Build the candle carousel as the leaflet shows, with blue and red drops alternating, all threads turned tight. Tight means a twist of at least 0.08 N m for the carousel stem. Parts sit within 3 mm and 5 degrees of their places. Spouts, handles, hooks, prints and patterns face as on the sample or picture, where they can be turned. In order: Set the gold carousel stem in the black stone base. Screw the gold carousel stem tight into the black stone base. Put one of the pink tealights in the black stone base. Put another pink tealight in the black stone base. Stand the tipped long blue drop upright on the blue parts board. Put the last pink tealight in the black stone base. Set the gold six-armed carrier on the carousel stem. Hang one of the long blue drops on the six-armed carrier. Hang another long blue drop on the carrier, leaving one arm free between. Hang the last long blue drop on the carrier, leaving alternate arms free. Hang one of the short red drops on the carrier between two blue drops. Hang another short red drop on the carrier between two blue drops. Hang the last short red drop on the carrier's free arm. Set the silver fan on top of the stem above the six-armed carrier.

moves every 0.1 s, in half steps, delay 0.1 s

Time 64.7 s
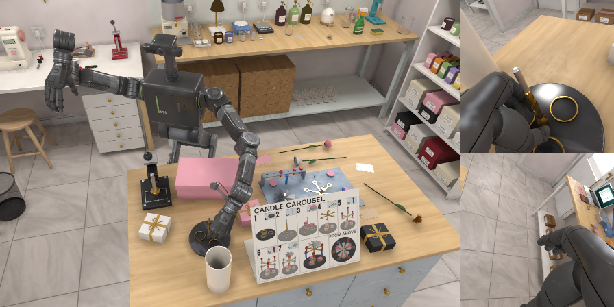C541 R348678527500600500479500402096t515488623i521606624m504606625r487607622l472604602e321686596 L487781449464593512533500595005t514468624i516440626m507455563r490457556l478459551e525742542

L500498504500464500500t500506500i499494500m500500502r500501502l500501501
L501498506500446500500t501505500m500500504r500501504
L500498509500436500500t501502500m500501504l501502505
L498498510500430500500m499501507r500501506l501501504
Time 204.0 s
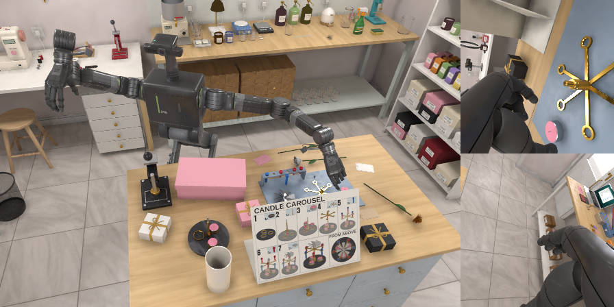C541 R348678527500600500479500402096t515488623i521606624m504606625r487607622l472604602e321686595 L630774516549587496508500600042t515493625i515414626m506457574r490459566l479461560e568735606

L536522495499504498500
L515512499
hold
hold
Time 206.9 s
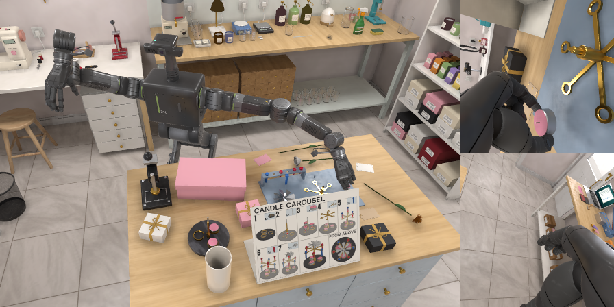C541 R348678527500600500479500402096t515488623i521606624m504606625r487607622l472604602e321686595 L640778515550587494512500599021t515480625i515432626m506457567r490459560l479461555e566731595

hold
L496496500
Lm500499499r499499499l500499499
hold
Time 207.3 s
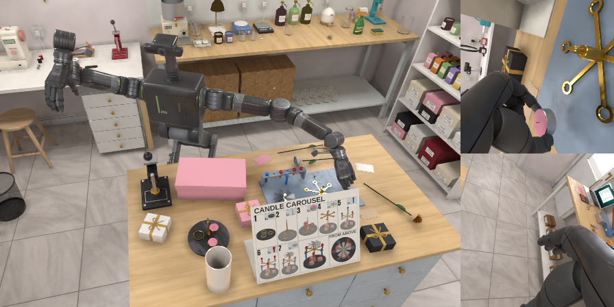C541 R348678527500600500479500402096t515488623i521606624m504606625r487607622l472604602e321686595 L640778515550587494512500599020t515480624i515432626m506457565r490459558l479460553e566731595

L488490499
L476476497500502500500
L452466491500506500500
L424462484500508500500
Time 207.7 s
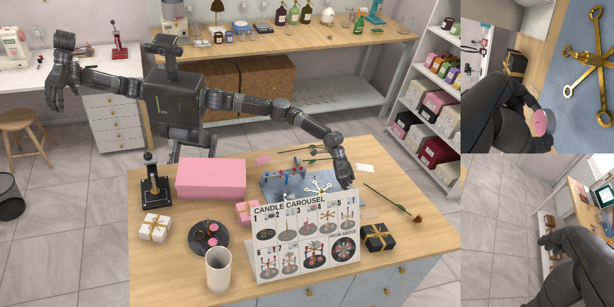C541 R348678527500600500479500402096t515488623i521606624m504606625r487607622l472604602e321686595 L638776514549587494512500599021t515480624i515432626m506456564r490458558l478459552e567732597

L403464479500508500500
L396468478500508500500
L395474476500508500500
L393480477500508500500
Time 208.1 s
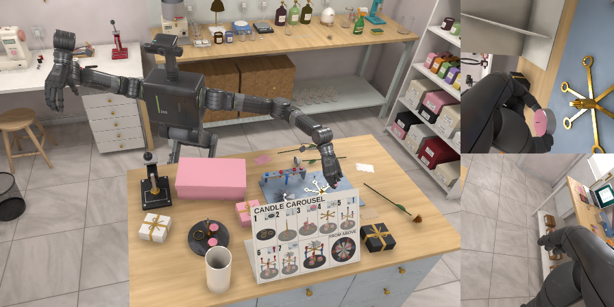C541 R348678527500600500479500402096t515488623i521606624m504606625r487607622l472604602e321686596 L620769510549587491518500598021t515480624i515432626m506456564r490458558l478459552e568735606

L392482475501510502500
L392482475501510502500
L392482475500510500500
L389484474500510500500e497502490
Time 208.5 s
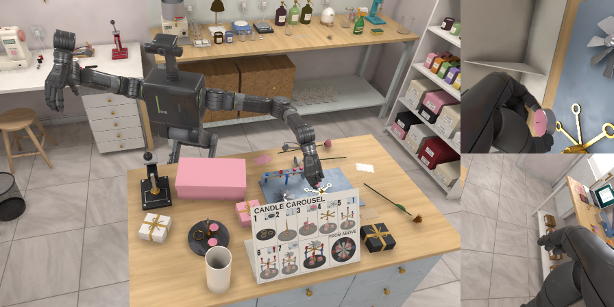C541 R348678527500600500479500402096t515488623i521606624m504606625r487607622l472604602e321686595 L598766505549587488524500597021t515480624i515432626m506456564r490458558l478459552e568735608

L390486476501510502500
L392484475501510502500
L392486475500510500500
L392486475498508501500
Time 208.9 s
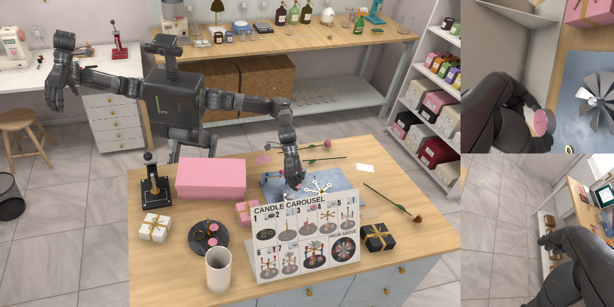C541 R348678527500600500479500402096t515488623i521606624m504606625r487607622l472604602e321686595 L575763500548587485531500595021t515480624i515432626m506456564r490458558l478459552e568734605

L391488473501508502500
L391488473501510502500
L393488472500510500500
L396488469500510500500
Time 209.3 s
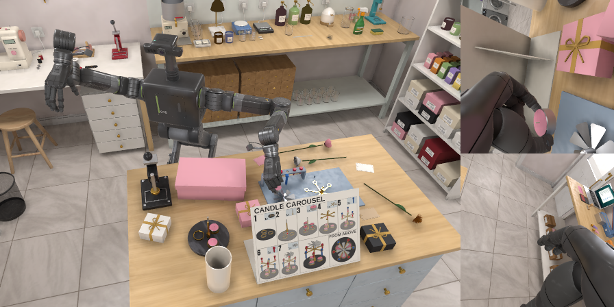C541 R348678527500600500479500402096t515488623i521606624m504606625r487607622l472604602e321686595 L553761494546587482537500593021t515480624i515432626m506456564r490458558l478459552e567730597

L395490467500510500500
L394492465498510501500
Re500500500 L396494464498510501500e471470432
L395494463500510500500
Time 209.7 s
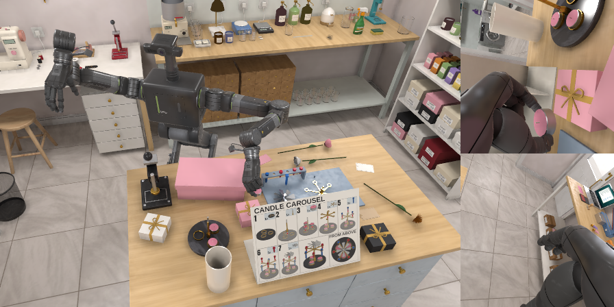C541 R348678527500600500479500402096t515488623i521606624m504606625r487607622l472604602e321686595 L531759487545587479543500590021t515480624i515432626m506456564r490458558l478459552e563726584

L396494462500510500500
L397500463500510500500
L400504460498508501500
L401508457498508501500e444480432
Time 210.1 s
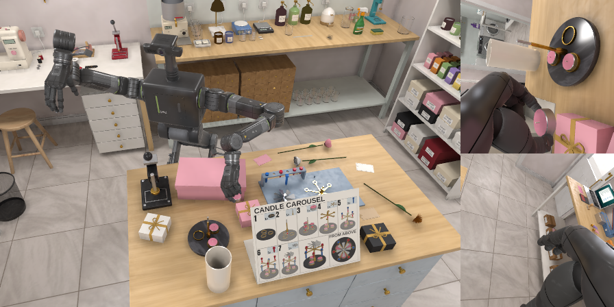C541 R348678527500600500479500402096t515488623i521606624m504606625r487607622l472604602e321686595 L509759479543587476550500587021t515480624i515432626m506456564r490458558l478459552e554720568

L403512456500510500500
L405516453500510500500
L411526450498510501500
L418536443498508501500
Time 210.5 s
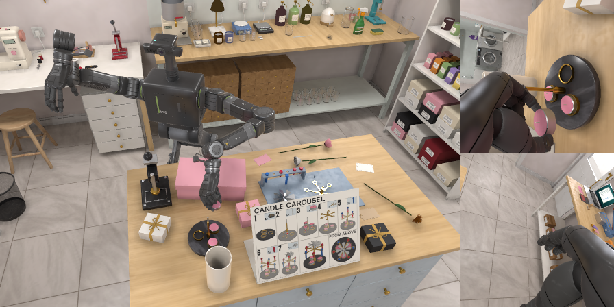C541 R348678527500600500479500402096t515488623i521606624m504606625r487607622l472604602e321686595 L489762469541587473555500583021t515480624i515432626m506456564r490458558l478459552e541717554

L434550442498508501500
L453562441e437524456
L476560449498504501500e453522470
L495548464
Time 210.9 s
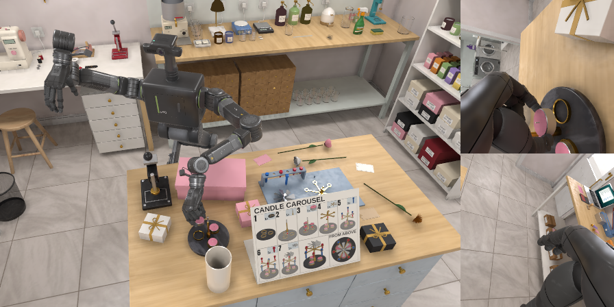C541 R348678527500600500479500402096t515488623i521606624m504606625r487607622l472604602e321686596 L474773456540587471559500581021t515480624i515432626m506456564r490458558l478459552e526720543

L506530481
hold
hold
L501498502
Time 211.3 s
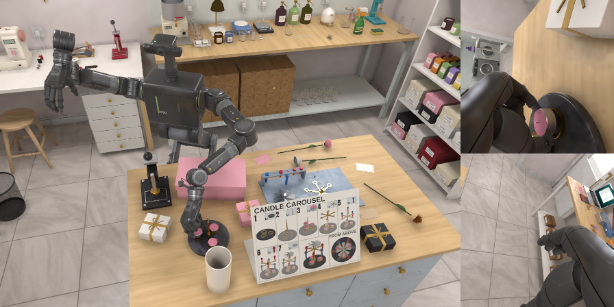C541 R348678527500600500479500402096t515488623i521606624m504606625r487607622l472604602e321686596 L473780451539587470560500580021t515480624i515432626m506456564r490458558l478459552e522724540

hold
hold
L501500502
L501502502
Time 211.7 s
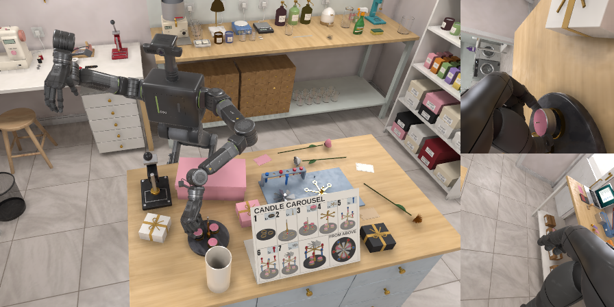C541 R348678527500600500479500402096t515488623i521606624m504606625r487607622l472604602e321686596 L473780450539587470560501580021t515480624i515432626m506456564r490458558l478459552e522724540

L501506502
L501508502
L501510502
L501510502
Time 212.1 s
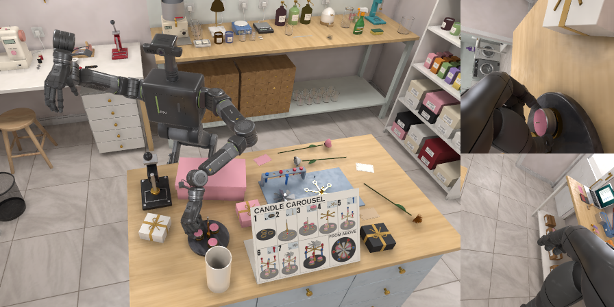C541 R348678527500600500479500402096t515488623i521606624m504606625r487607622l472604602e321686596 L474782450539587470560501580021t515480624i515432626m506456564r490458558l478459552e522724540

L499508503
hold
hold
L499496503
L499492503
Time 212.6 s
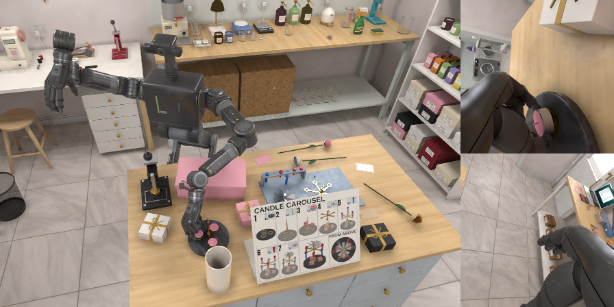C541 R348678527500600500479500402096t515488623i521606624m504606625r487607622l472604602e321686595 L474783450539587470560501580021t514480624i515432625m506456564r490458558l478459552e522725540

L501492502
L503494501
L504494500
hold
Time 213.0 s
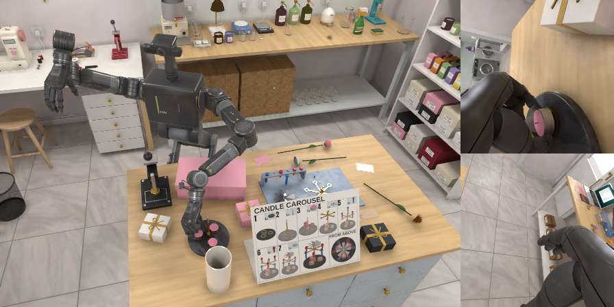C541 R348678527500600500479500402096t515488623i521606624m504606625r487607622l472604602e321686595 L474783450539587470560501580021t514480624i515432626m506456564r490458558l478459552e522725540

L503500501
L501504502
L501504502
L499502503
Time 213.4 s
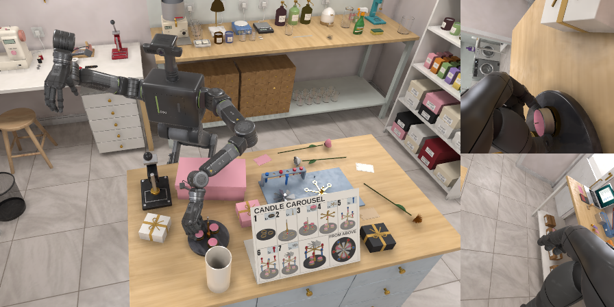C541 R348678527500600500479500402096t515488623i521606624m504606625r487607622l472604602e321686596 L474783450539587470560501580021t514480624i515432626m506456564r490458558l478459552e523725540

hold
L499500503
hold
hold
L501500502500498500500t501496500i501505499
